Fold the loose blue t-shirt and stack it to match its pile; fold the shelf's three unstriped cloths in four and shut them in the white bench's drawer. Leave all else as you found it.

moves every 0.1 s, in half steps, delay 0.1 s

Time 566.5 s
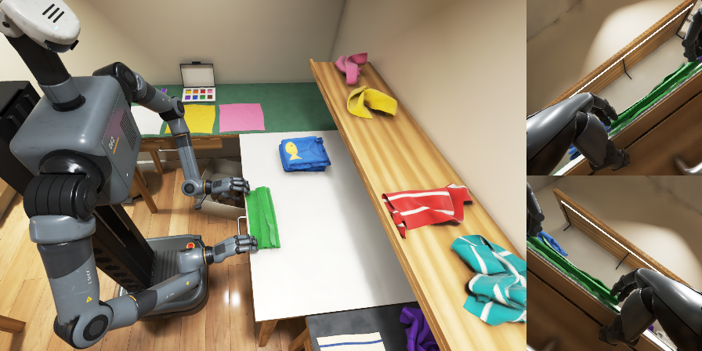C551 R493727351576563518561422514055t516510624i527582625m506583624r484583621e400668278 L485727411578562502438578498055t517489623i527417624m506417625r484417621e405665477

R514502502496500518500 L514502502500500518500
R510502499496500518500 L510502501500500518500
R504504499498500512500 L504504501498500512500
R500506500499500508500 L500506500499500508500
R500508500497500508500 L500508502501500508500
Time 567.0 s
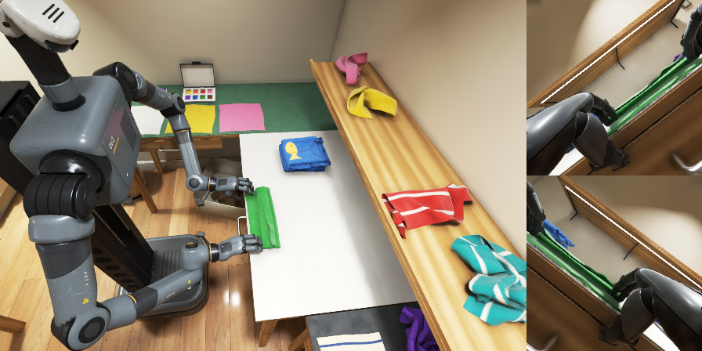C551 R494729351567573517571431517055t516510624i527582625m506583624r484583621e399667277 L486728411569572502428569498055t517489623i527417624m506417625r484417621e406664479

R502506500 L500508500
R502502500500500502500 L500504500500500502500
hold
hold
R500502500
R498504500
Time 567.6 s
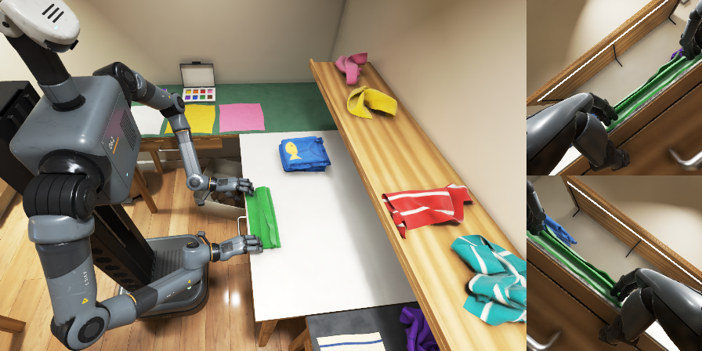C551 R495729351565574516572433517055t516510624i527582625m506583624r484583621e399667278 L486729411567574502426567498056t517489623i527417624m506417625r484417621e405664480

L502504500
Li500500501
R500504500i500500499
hold
Li500502500
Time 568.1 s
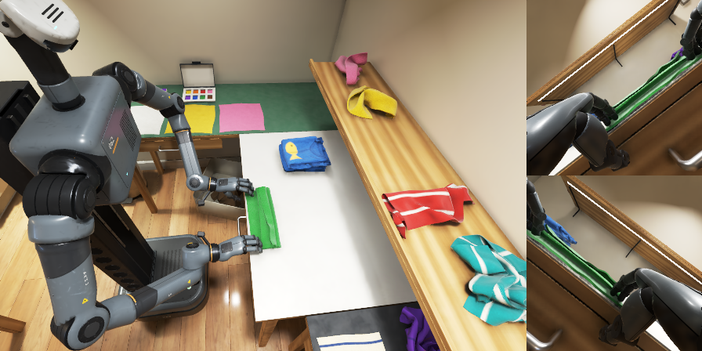C551 R494730351565574516572433517056t516510624i527584625m506583624r484583621e399667278 L486729411567574502426568498057t517490623i527416625m506417625r484417621e406664479

Ri500499500
R500504500 L500504502
Ri500498500
Li500503499
hold
Ri500497501
R500502500500500500500t501502500i500496501m500497501r500498500 Lt500497500i500504500m500503499r500502500
R498502500501500496500t501507500i499491500m500492500r501492500 L498504500500500498500t500492500i499508500m500508500r501508500
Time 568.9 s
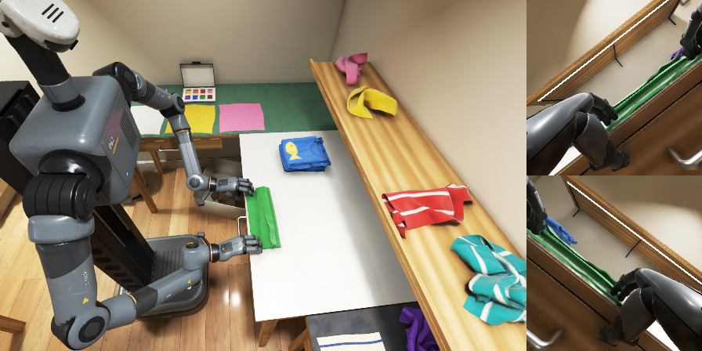C551 R494730351565574516572433517056t516510624i527583625m506584625r484583621e399668278 L486729411568574502426568498056t517489623i527417624m506416625r484417621e406664479

R496504499501500492500t500511500i499489500m500488500r501488500 L494504499501500492500t500488500i499512500m500512500r501512500
R492504499503500490500t500511500i499489500m500487500r501489500 L490504499501500490500t500490500i499509500m500512500
R490504499503500490500t500502499i500498499m500498499r500497500 L490506499501500490500t501494499i500505500m500503499r500502500
R490506499501500490500t501513497i499490498m500493498r500497500 L490506499499500490500t500502500i500499500m500501499r500502500
R490506499501500490500t500502500i500498500m500498499r500499500 L490504499499500490500t500501500i500501500m500502499r500501500
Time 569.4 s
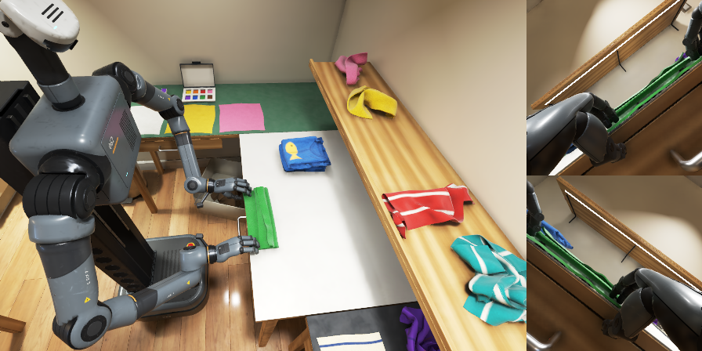C551 R493730351573567517565425516039t517522623i526577624m506577625r485572621e400668278 L485729411575566503434575498039t517478623i526422625m506422625r485428621e405666478

R492504499504500488500t500507499i500494499m500496499 L492504499499500490500t501487498i499509499m500507499
R490504501504500488500t502517495i499486497m500492498r500498500 L492502497501500490500t502472492i499518497m500511498
R492502501501500490500t500498501i500495500m500495500r500500499 L490502497501500490500t500499500i500503500m500504500
R492502499501500490500i500502501m500496501 L490504499499500490500t499507502r500501500
R492504499503500490500t500500501i500496500m500499500r500498500 L490506499499502490500t500500501i500506499m500503500r500503500
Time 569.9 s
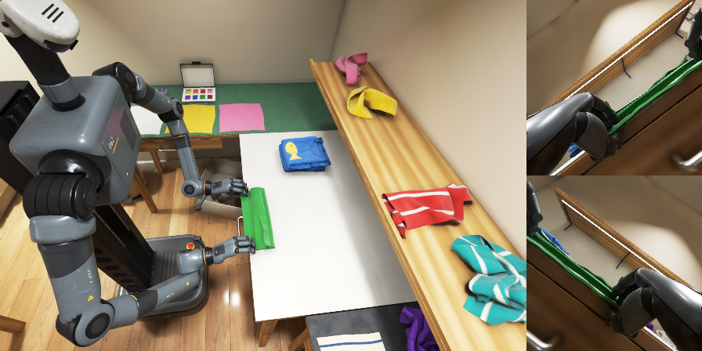C551 R491729351579558519556418514028t517529623i526573625m506573625r485570621e401669280 L483729411581558503442581498026t517469622i526426625m506426625r485429621e404668475

R492504499504500488500t499495501i500497500m500497500r500500501 L492502497501500490500t499507502i500502500m500502500r500501500
R494502499i500495499m500496499 L494502499501500492500t500500501i500502500r500502500
Ri500497500r500501500 L496502499t499509501i500503500m500503500r500499500
Rt500497500i500496499m500496499
Ri500496500 Lt500504500i500505500m500504499r500498500
